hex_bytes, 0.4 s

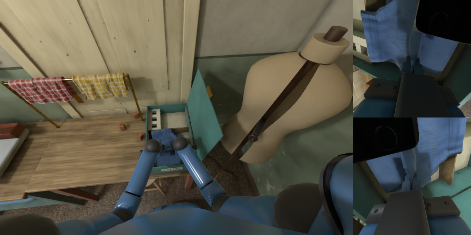R 8 840 393, -6 93 35, -8 -36 93, 8. L -110 840 382, 4 93 37, 12 36 -92, 11. Base. Head -6 53. Camera 929, 0 79 61, 100 0 0

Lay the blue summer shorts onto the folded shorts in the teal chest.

7F969183F922800808F437F197B83B6D58177FFF0F800800800800800
